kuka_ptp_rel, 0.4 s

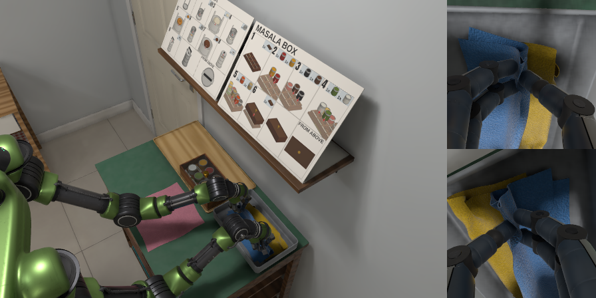R joints -2 29 88 -13 -65 -161, 737 -227 56, 22 -1 -97, -94 28 -22, 0, tips 0 -13 146, 12 1 147, -12 1 147. L joints -24 43 62 -20 -56 -156, 774 -38 57, 23 0 -97, 97 -6 23, 0, tips 0 6 146, 12 -12 146, -12 -7 147. Torso joints 509. Base. Camera 226 -738 1343, 38 58 -72, 84 -55 0

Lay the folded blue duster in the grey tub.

R: PTP_REL {A1 0.02, A2 1.07, A3 -4.14, A4 -0.60, A5 4.05, A6 1.00}
R: GRIP(0.5)
L: PTP_REL {A1 0.35, A2 1.80, A3 -5.63, A4 -1.65, A5 4.66, A6 1.79}
